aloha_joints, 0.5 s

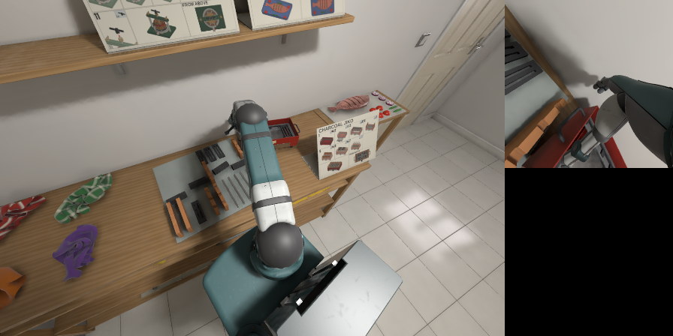R joints 26 65 66 7 -22, 728 -325 137, 0 -25 -97, 99 -15 4, 96, tips 15 -28 114, 21 121 114, 4 122 115. Torso joints 793. Base. Head -38 53. Camera -1 127 896, 47 -37 -80, -62 -79 0
[0.455, 1.142, 1.149, 0.127, -0.384, 1.00, 0.015, -0.028, 0.114, 0.021, 0.121, 0.114, 0.004, 0.122, 0.115, 0.793, 0.000, 0.000, 0.000, -0.664, 0.925]

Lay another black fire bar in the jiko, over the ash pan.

[0.287, 1.229, 1.103, 0.120, -0.205, 1.00, 0.015, -0.028, 0.114, 0.021, 0.122, 0.114, 0.004, 0.122, 0.116, 0.792, 0.000, 0.000, 0.000, -0.664, 0.924]
